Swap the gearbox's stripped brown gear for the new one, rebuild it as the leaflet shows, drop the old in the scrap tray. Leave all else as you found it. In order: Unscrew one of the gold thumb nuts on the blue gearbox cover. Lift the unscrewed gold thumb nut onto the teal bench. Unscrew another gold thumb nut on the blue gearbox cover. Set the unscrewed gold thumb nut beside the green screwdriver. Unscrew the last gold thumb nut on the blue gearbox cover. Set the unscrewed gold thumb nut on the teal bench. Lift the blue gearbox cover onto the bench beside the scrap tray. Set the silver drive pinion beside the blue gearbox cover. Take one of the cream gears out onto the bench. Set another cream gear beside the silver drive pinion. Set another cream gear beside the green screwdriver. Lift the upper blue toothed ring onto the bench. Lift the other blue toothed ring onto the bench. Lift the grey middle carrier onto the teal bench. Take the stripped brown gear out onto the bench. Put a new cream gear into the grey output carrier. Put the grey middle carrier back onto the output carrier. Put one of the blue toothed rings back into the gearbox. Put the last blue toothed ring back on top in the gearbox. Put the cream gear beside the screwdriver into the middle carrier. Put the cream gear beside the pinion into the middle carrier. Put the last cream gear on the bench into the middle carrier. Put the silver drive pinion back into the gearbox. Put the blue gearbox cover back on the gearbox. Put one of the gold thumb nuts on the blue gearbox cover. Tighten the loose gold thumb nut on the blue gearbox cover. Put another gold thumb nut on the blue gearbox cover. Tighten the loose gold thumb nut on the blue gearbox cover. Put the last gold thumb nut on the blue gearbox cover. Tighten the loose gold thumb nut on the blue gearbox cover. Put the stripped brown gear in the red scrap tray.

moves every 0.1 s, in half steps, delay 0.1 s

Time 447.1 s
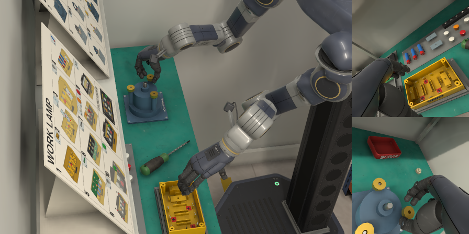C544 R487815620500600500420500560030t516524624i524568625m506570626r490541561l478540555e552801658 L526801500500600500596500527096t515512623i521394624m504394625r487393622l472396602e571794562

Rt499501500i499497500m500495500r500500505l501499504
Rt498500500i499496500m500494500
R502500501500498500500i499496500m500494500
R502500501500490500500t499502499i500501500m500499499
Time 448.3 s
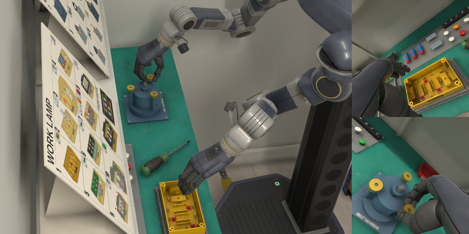C544 R487816620501600501404501472010t527534622i522559624m508559623r490540562l479539556e565796676 L527801500500600500596500527096t515512623i521394624m504394625r487393622l472396602e571794562

R499496512499390502500t489510497i500496499m497494498r500501497l500500498
R497494515499390502500t488498502i501500500m500499500r500501497l500501498
R496496514497390501500t487491505i501502501m501501501l500501498
R495498511498390499500t486487505i500502501m501501501r500501498l500501498
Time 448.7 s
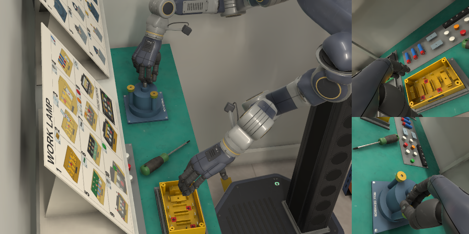C544 R488815619500600501466501406000t530549617i523558624m505557623r490541558l479540553e555784686 L527801500500600500596500527096t515512623i521394624m504394625r487393622l472396602e571794562

R494498508500396500500t485484506i500501501m501502501
R491500506500434500500t485484505i500502500m501501500r500502499l500501500e438462485
R489500505t486487504r500501501l500500501
Ri500501500m500498499r500500503l501499502
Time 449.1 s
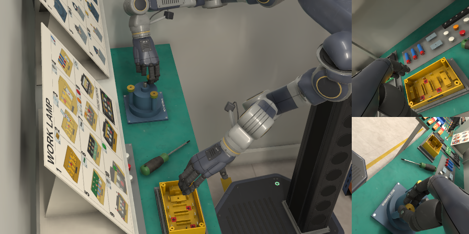C544 R488815620500600500533500406010t527538622i523562625m506564626r490542556l478541551e539775684 L527801501500600500596500527096t515512623i521394624m504394625r487393622l472396602e571794562

R497500501502500501500t497503499i499498499l501499502
Rt504511497i499494499m500494498
Rt504512496
R500498500500504500500t500503500i500498500m500499500r500500499
